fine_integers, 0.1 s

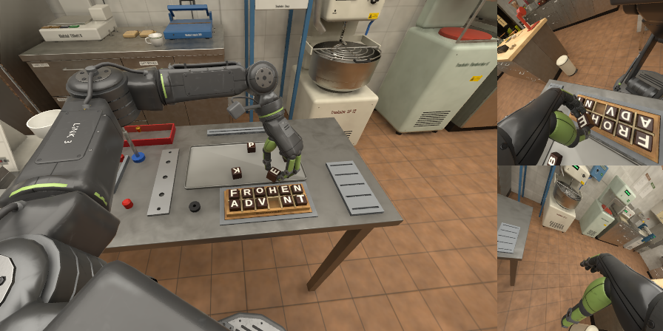R 391 -412 348, 0 0 -100, 100 0 0, 96, tips 15 -12 123, 21 106 124, 4 106 125, -13 107 122, -28 104 102. L 443 133 94, -9 12 -99, 18 98 11, 24, tips 15 -27 124, 24 -66 125, 7 -65 125, -10 -43 57, -22 -41 52. Base. Head 27 47. Camera 94 35 490, 61 31 -73, 45 -89 0
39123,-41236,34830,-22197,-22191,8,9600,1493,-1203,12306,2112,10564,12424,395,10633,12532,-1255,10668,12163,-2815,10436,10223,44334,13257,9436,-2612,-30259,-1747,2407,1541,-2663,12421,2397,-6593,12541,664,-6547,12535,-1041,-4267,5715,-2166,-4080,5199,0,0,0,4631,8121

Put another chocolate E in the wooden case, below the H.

39130,-41257,34815,-22206,-22201,0,9600,1492,-1200,12307,2113,10562,12425,393,10631,12533,-1256,10666,12164,-2816,10434,10224,42649,12337,8938,-7327,-29578,-2245,907,1613,-3462,12257,2316,-6255,12461,635,-6205,12377,-1013,-4206,5726,-2127,-4079,5193,4,0,2,4628,8121
